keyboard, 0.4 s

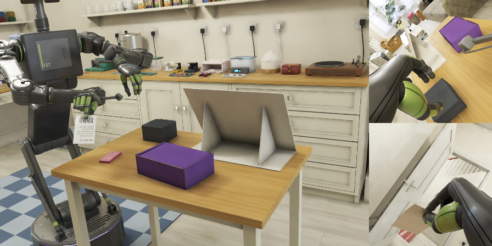R -392 331 1260, -3 57 -82, -3 -82 -57, 0, tips 15 40 123, 17 51 125, 6 45 66, -10 41 58, -22 41 53. L -257 311 1549, 15 98 -16, -68 22 70, 47, tips 15 -16 124, 23 -78 125, 6 -78 126, -9 -40 66, -21 -39 60. Base. Camera 1335, -2 29 96, 100 8 0

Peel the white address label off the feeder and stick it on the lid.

B 1 -22 0.9
